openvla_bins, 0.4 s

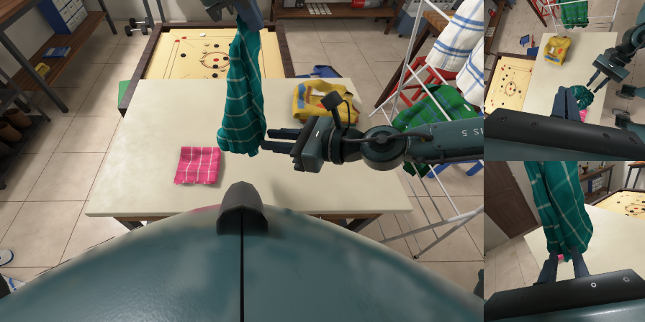R 61 -47 481, -80 -13 58, 48 -72 50, 26. L 18 -206 323, 42 14 90, 4 98 -17, 2. Base. Head 0 55. Camera 1353, 0 -57 -82

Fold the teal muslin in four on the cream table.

121 127 134 128 128 128 60 128 128 128 128 128 128 0 128 128 128 128 128
